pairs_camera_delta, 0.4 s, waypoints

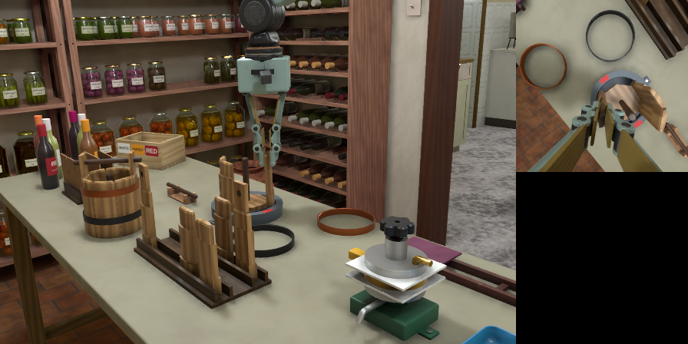R 24 -39 1238, 4 96 28, -99 1 13, 11. Base. Camera 1243, -4 -96 -28

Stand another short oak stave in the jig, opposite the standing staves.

position x=+0 y=+12 z=+4 rotation rx=+0.1 ry=-0.8 rz=+0.9 grip=+23 | base forward=+0 left=+0 turn_left=+0.0
